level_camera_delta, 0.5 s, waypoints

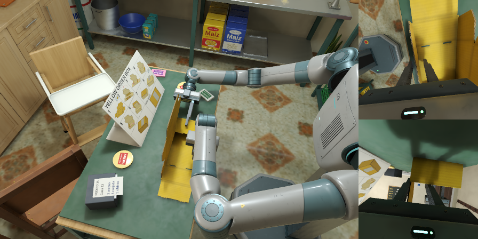R 26 915 696, -23 30 -92, 97 0 -24, 49. L 111 957 528, -1 100 1, -97 -1 24, 36. Base. Camera 1004, 2 79 61, 100 -2 0

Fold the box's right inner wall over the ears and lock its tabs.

R501506502501500500499 L500447501499458511505 B500500500
